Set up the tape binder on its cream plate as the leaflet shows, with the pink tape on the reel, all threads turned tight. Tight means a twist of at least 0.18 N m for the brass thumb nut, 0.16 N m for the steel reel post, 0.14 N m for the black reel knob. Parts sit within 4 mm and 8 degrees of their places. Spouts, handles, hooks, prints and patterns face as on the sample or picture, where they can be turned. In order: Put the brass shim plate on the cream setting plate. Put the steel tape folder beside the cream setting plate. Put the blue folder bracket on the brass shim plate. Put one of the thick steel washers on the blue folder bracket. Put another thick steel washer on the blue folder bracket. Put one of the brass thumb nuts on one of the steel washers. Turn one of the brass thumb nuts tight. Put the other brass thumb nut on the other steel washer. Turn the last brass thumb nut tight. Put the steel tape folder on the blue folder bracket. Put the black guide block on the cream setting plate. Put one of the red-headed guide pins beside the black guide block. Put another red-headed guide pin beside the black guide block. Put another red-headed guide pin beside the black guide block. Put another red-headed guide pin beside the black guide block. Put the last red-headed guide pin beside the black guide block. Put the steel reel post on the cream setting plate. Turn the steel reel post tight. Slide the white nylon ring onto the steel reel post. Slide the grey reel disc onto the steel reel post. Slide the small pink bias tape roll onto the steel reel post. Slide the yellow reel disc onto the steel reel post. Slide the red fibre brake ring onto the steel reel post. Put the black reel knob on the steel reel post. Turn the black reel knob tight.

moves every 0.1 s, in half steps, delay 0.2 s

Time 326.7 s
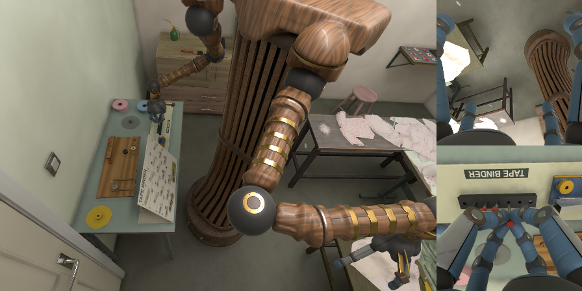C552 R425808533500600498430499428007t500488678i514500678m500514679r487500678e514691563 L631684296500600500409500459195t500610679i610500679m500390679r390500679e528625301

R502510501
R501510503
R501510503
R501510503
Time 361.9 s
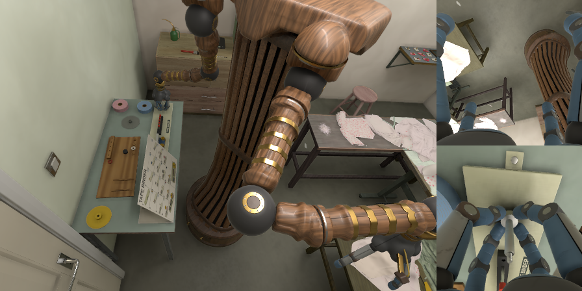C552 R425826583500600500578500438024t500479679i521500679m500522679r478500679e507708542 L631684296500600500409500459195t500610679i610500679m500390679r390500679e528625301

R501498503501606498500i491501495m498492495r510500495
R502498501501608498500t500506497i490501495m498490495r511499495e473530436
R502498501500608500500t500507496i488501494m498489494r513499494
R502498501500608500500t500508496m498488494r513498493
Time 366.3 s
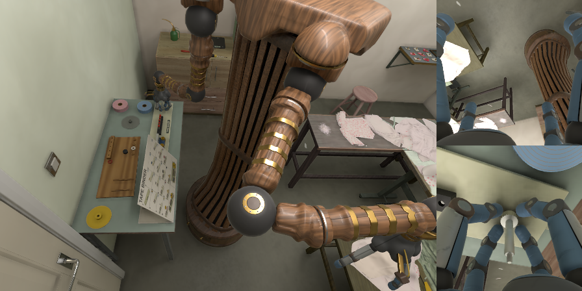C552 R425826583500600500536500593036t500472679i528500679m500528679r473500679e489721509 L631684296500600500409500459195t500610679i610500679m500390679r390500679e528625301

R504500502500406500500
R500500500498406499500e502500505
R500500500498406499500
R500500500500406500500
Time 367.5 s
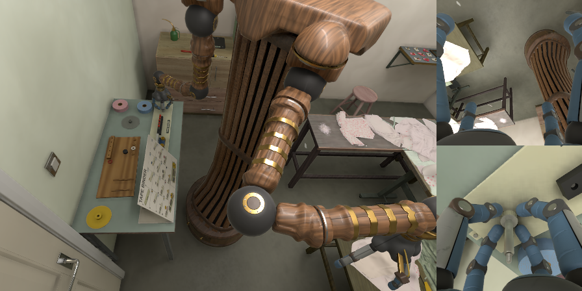C552 R425826583500600500404500473036t500472679i528500679m500528679r473500679e494720514 L631684296500600500409500459195t500610679i610500679m500390679r390500679e528625301

R504500502500398500500
R500500500499396502500e524490534
R501498503500394500500
R501498503500394500500e527480551
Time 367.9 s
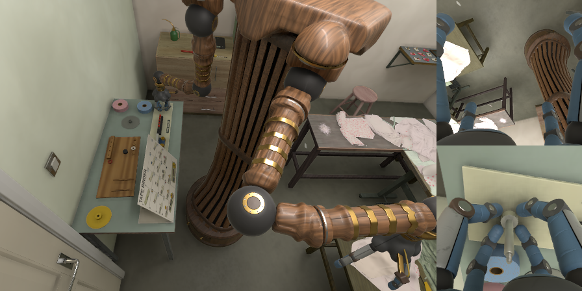C552 R425826583500600501452501413036t500472679i528500679m500528679r473499679e498718519 L631684296500600500409500459195t500610679i610500679m500390679r390500679e528625301

R501500503498394499500
R501500503497392501500t500505500i495500500m500495500r504501501e524472561
R503500504497392501500t500506500m500494500
R502500501499410502500t500506500i494500500r505500500
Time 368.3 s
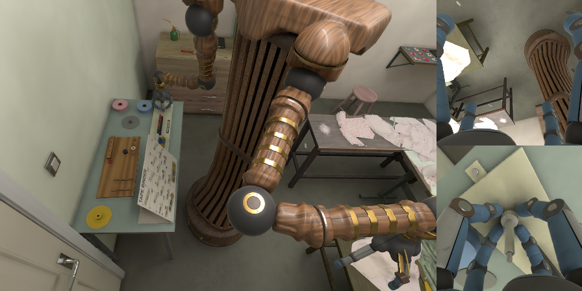C552 R424826583500600501531501405036t500472679i528500679m500528679r473499679e504713531 L631684296500600500409500459195t500610679i610500679m500390679r390500679e528624301

R502498501499452502500t500505499i494500499m500494499r506500499
Rt500504499i495500498m500495498r506500498
Rt500507496i491500495m500491495r510500495
Rt500507496i491500495m500490494r511500494
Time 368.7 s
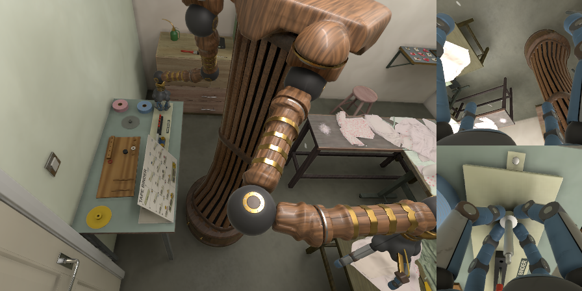C552 R425826583500600501581500442025t500478679i522500679m500522679r477500679e508708542 L631684296500600500409500459195t500610679i610500679m500390679r390500679e528625301

hold
R501498503500500500500r509500495
R499496502
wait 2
R500496500500546500500t500507496i490499495m499488494r511499494e494520466
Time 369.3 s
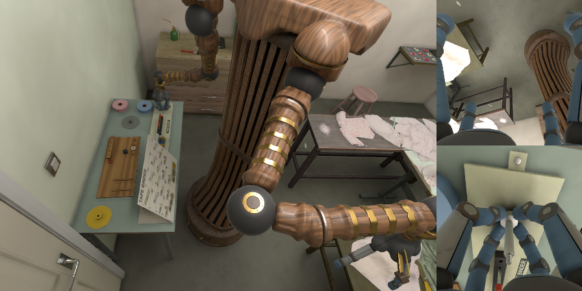C552 R425826583500600500581500442022t500480678i520500678m500521678r479500678e507708542 L631684296500600500409500459195t500610679i610500679m500390679r390500679e528625301

R500496500500590500500t500508495i489499494m499487493r513499493
R500496500500606500500t500509495i488500493m499486493e480532435
R500496500500608500500r513499493
R499494502500608500500e472526438
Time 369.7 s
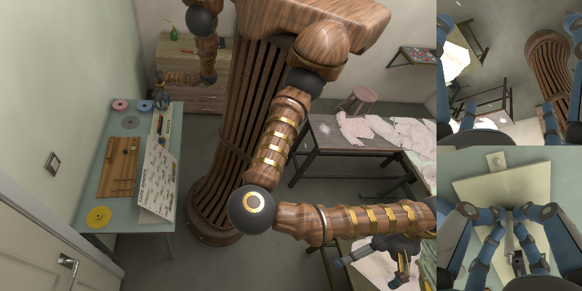C552 R425826583500600500549500413021t500480678i520500678m501521678r479501678e506711536 L631684296500600500409500459195t500610679i610500679m500390679r390500679e528625301

R499494502500608500500
R499496502500608500500
R499496502501606498500e471514455
R499494502501604498500
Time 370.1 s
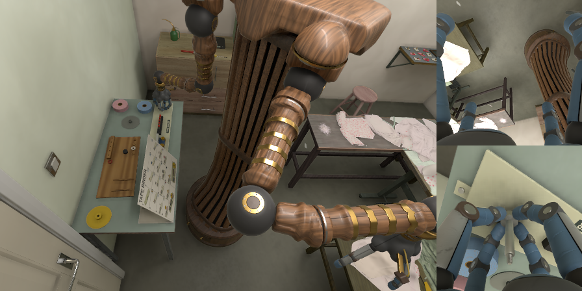C552 R425826583499600499470499405021t500480678i520500678m501520678r480500678e500717523 L631684296500600500409500459195t500610679i610500679m500390679r390500679e528625301

R499496502503604499500
R499496502502602501500
R501494503500598500500
R501496503500598500500
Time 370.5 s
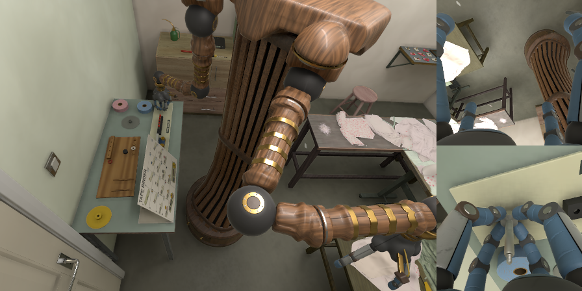C552 R425826583500600500411500455021t500479678i520500678m501520678r480500678e495719516 L631684296500600500409500459195t500610679i610500679m500390679r390500679e528625301

R501496503500598500500e484504483
R501494503500596500500
R499496502500596500500
R499496502500596500500
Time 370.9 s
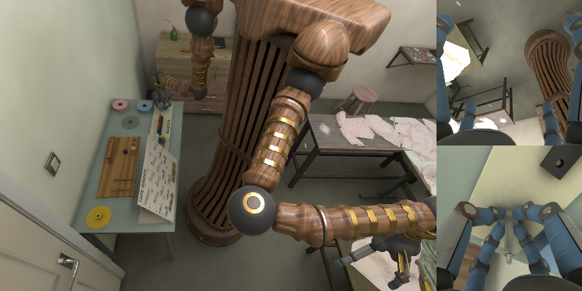C552 R425826583500600500402500519021t500479678i520500678m501520678r480500678e492720512 L631684296500600500409500459195t500610679i610500679m500390679r390500679e528625301

R502496501500596500500
R502496501500596500500
R501496503500596500500e490502488
R502496501500596500500
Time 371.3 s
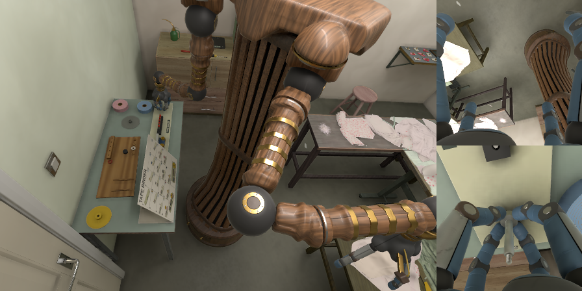C552 R425826583500600500440500580021t500479678i520500678m500520678r479500678e491720511 L631684296500600500409500459195t500610679i610500679m500390679r390500679e528625301

R502496501500598500500i488501494m498488493r513499493
R502496501500598500500
R502496501500596500500
R502496501500596500500
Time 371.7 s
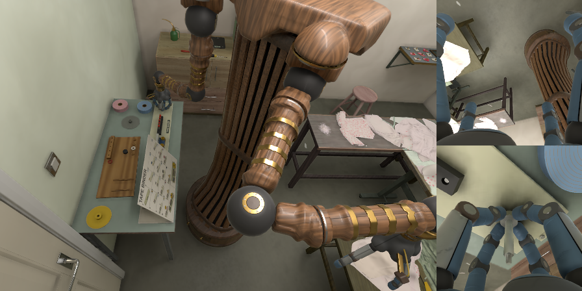C552 R425826583500600500520500598021t500479678i520500678m500520678r479500678e489721510 L631684296500600500409500459195t500610679i610500679m500390679r390500679e528625301

R502496501500594500500
R502496501500594500500
R500496500500592500500t500506497i492500496m499491496r509499496e492500489
R500496500500592500500t500501499i498500499m500498499r502500499
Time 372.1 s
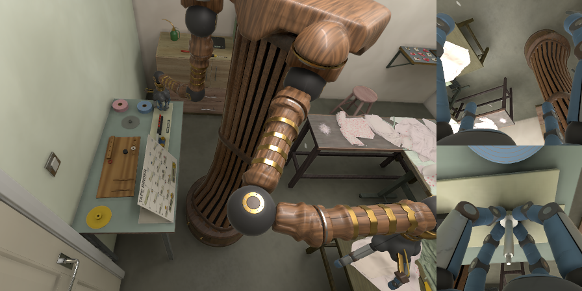C552 R425826583500600500575500566021t500480678i520500678m500520678r479500678e489721510 L631684296500600500409500459195t500610679i610500679m500390679r390500679e528625301

R500496500502584501500t500499500i501500500m500501500r499500500
R502496501502520501500t500498500i501500500m500501500r499500500
R502496501500444500500t500498500i502500500m500501500r498499500
R502500501500410500500t500497499i502500499m500502499r498500499
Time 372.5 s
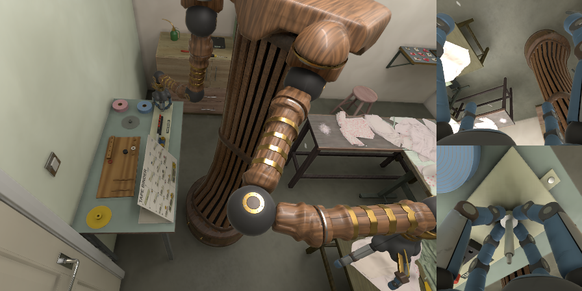C552 R425826583500600500600500504024t500479678i521500678m500522679r478500679e488721508 L631684296500600500409500459195t500610679i610500679m500390679r390500679e528625301

R501500503500404500500t500495500i505500500m500505500r495500500
R499500502500404500500i506500501m500506500e499500502
R500500500498404499500t500497501
R500502500498404499500m500502500
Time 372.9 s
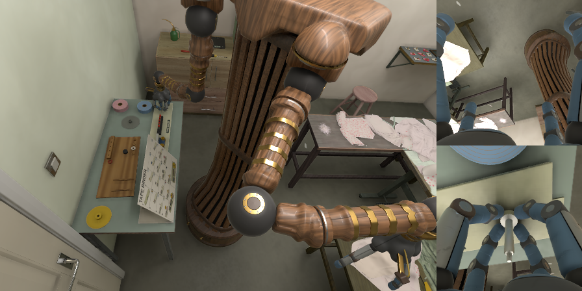C552 R425826583500600501583500556029t500475678i524500678m500524678r476500678e489721509 L631684296500600500409500459195t500610679i610500679m500390679r390500679e528625301

R503500504500404500500i501500500r499500500
R504500502500404500500e503500499
R502500501500404500500
R500500500500404500500
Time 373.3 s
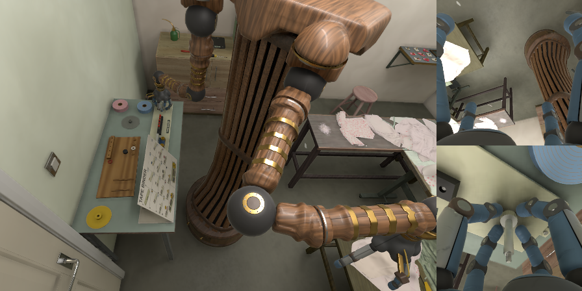C552 R425826583500600500514500599037t500472679i528500679m500528679r472500679e489720510 L631684296500600500409500459195t500610679i610500679m500390679r390500679e528625301

R501498503500406500500
R501500503498406499500e502500505
R502500501498404499500
R500500500500404500500t500504500i497500500m500497500r504500500
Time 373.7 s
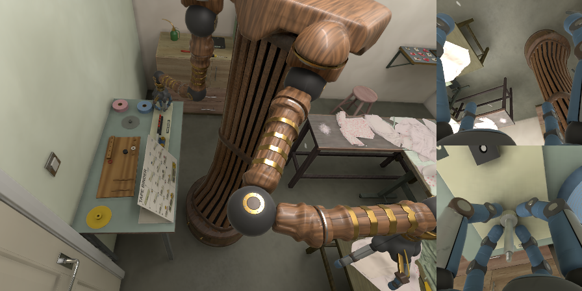C552 R425826583500600501444499583037t500472679i528500679m500528679r472500679e490720510 L631684296500600500409500459195t500610679i610500679m500390679r390500679e528625301

R501500503500404500500t500505500i496500500m500496500r505500500
R501500503500414500500t500505500i496500500m500496500
R502500501500450500500t500505500i495500500m500496500r505500500
Rt500504500i495500500m500496500r505500500
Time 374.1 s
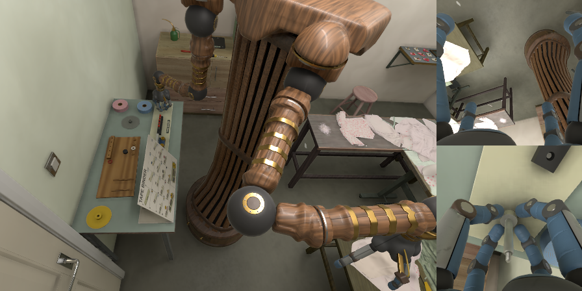C552 R425826583500600500403500524030t500476679i526500679m500526679r475500679e492720512 L631684296500600500409500459195t500610679i610500679m500390679r390500679e528625301

Rt500501500i495500500m500496500
R499500502499500502500t500503498i498500498m500498498r503500498
Rt500506496i493500495m500494496r508500495
Rt500510495i489500493m500490494r512500493
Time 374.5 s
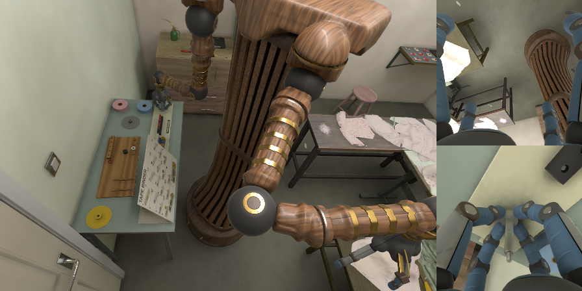C552 R425826583500600500400500510025t500478680i522500679m500522679r478500680e492720513 L631684296500600500409500459195t500610679i610500679m500390679r390500679e528625301

R502500501500510500500t500512494i485500492m500486493r516500491
R502498501500546500500t500513493i484500491m500485492r517500490e491500491
R499498502500580500500t500510495i486500493m500487494r515500492
R499498502500594500500t500511494i485499492m500486492r516500491
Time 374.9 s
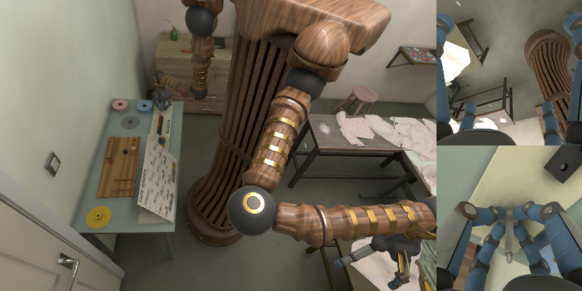C552 R425826583500600500402500517022t500480678i521500678m500521677r480500678e492720512 L631684296500600500409500459195t500610679i610500679m500390679r390500679e528625301

R499498502500596500500t500512493i484499491m500485492r517500490e491504491
R499498502500596500500
R499498502499596502500
R501498503499584502500
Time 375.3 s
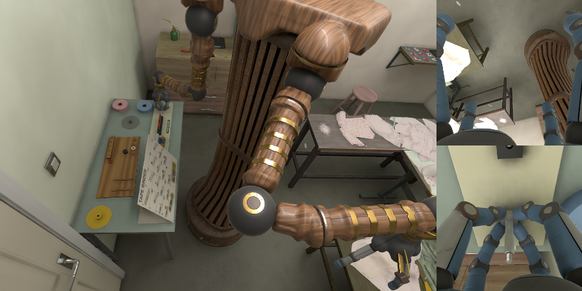C552 R425826583500600500430500571021t500480678i521500677m500520677r480500678e490720511 L631684296500600500409500459195t500610679i610500679m500390679r390500679e528625301

R499498502500558500500
R499498502500542500500
R499498502500538500500i484502491m497485492r517497491
R499498502500536500500
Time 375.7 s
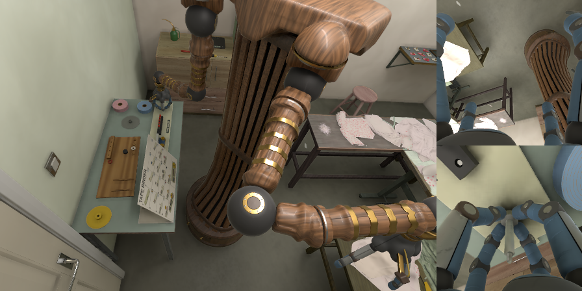C552 R425826583500600500486500599022t500479678i521498677m502521677r480502678e490720510 L631684296500600500409500459195t500610679i610500679m500390679r390500679e528625301

R499498502499536502500i483504491m495485492r516495491
R499498502499538502500t500513493i484506491m494485492r517493490
R499498502500538500500
R499498502500536500500i485508492m492485492r518490490
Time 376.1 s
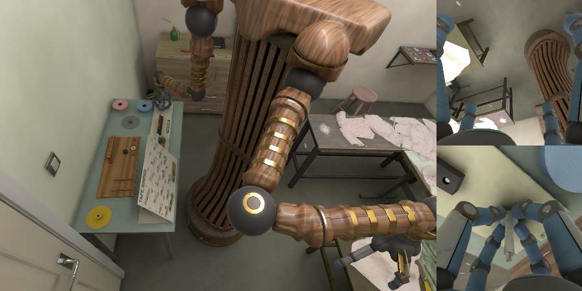C552 R425826583500600500514500599021t500480678i521496677m504521677r480504678e490720510 L631684296500600500409500459195t500610679i610500679m500390679r390500679e528625301

R500498500500536500500e504500500
R502498501502536501500i486507493m491486493r518490490
R501498503500536500500
R501498503500538500500
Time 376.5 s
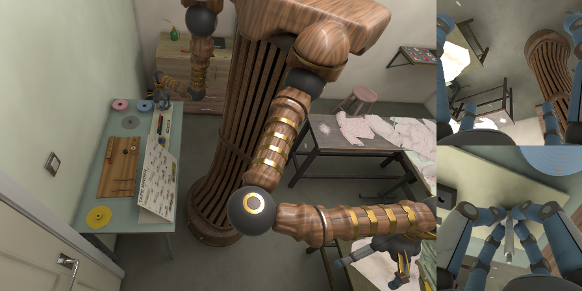C552 R425826583500600500538500593020t500480678i520498677m504520677r480502678e490720510 L631684296500600500409500459195t500610679i610500679m500390679r390500679e528625301

R501498503500538500500i486509492m490485492r517490490
R501498503499530502500
hold
hold
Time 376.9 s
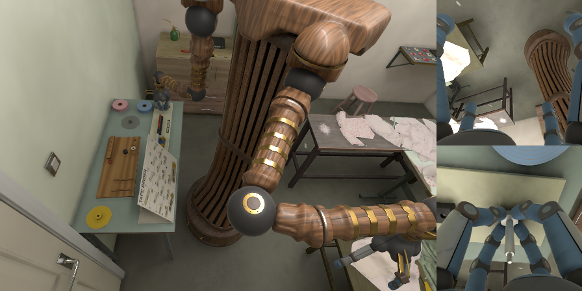C552 R425826583500600500561500579020t500480678i520497677m503520678r480502678e490721510 L631684296500600500409500459195t500610679i610500679m500390679r390500679e528625301

R501498503500518500500i486511492m489485491r518488489
R501498503500534500500
R501500503500538500500
R501500503500540500500i487513492m487485491e505498504
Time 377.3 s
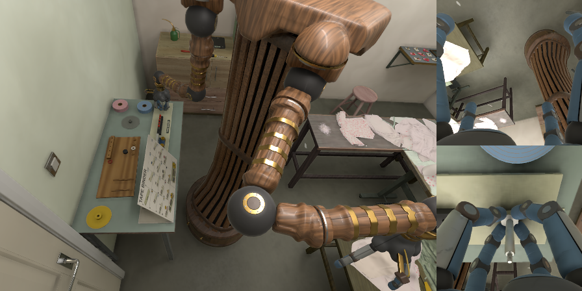C552 R425826583500600500569500572021t500480678i520497677m503521678r480502678e490721510 L631684296500600500409500459195t500610679i610500679m500390679r390500679e528625301

R502500501500540500500
R503500499500536500500
R500500500500524500500t501513493i492501496m487488493r519486489
Rt501515492i491498496m496490495
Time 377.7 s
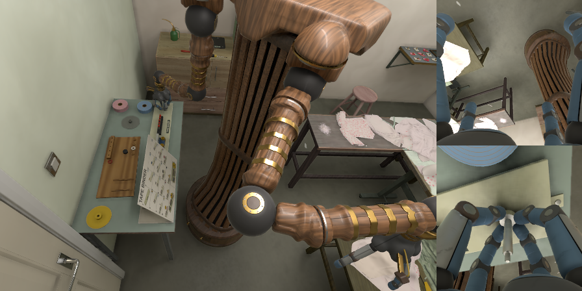C552 R425826583500600500588500548021t500479679i517507675m499519676r479504678e490720511 L631684296500600500409500459195t500610679i610500679m500390679r390500679e528625301

R499502502i490497495m498490495r517496490
hold
Rt500510494i492497496m500492496r512499493
R499502502t500503498i497499499m500497499r504499498
R499500502t500499500i501500500m499500500r499500500
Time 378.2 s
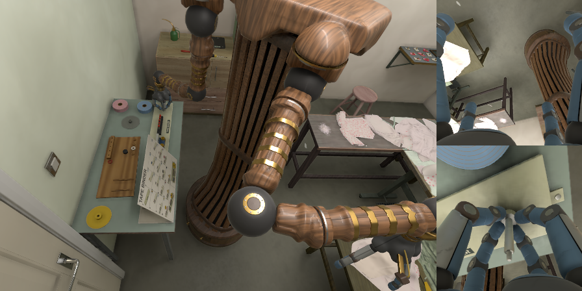C552 R425826583500600500591500541019t500479678i519506676m495518676r481495677e490720510 L631684296500600500409500459195t500610679i610500679m500390679r390500679e528625301

Rt500499500i501500500m499501500r499500500
R500500500t500498500i502500500m500502500r499500500
R500498500t500498500i503500500m500503500r498499500
R500494500t500496500i504500500m500504500r497499500
R501476503t500497500
R501454503t500497500i503498501m502503501r496502500
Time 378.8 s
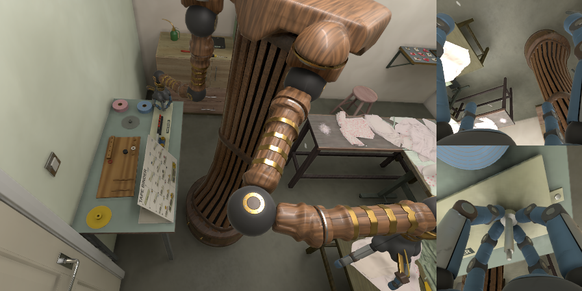C552 R425825583500600500591500541025t500477679i521506676m495521676r478495678e490721510 L631684296500600500409500459195t500610679i610500679m500390679r390500679e528625301

R502432501t500498500i503496502m504503502r497504501
R501414498t500498500i504495502m504504502r496504501
R498408490498496499500
R491414473498492499500i503498501m502503501
